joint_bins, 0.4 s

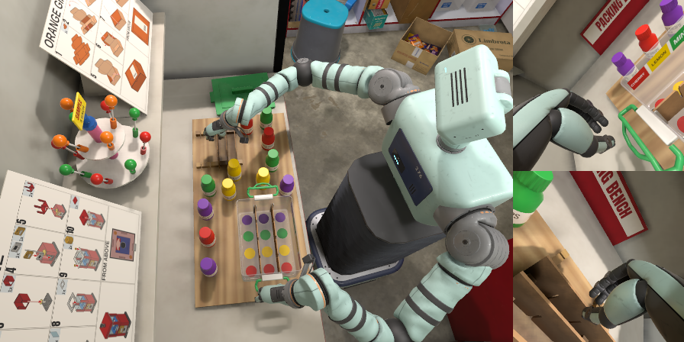R joints 46 56 -31 94 62 -94 68, 588 -355 97, -3 -20 -98, 99 -15 0, 14, tips 12 26 105, 17 53 105, 3 52 106. L joints 45 38 -14 110 76 -118 68, 545 211 164, -1 0 -100, -99 15 0, 14, tips 12 -26 105, 18 -52 105, 3 -53 105. Torso joints 237. Base. Camera 617 286 1109, -12 -42 -90, -97 25 1

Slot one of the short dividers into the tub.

124 124 125 124 119 137 126 45 128 128 128 128 128 128 128 128 128 128 128 128 128 128 128 128 45 128 128 128 128 128 128 128 128 128 128 128 128 128
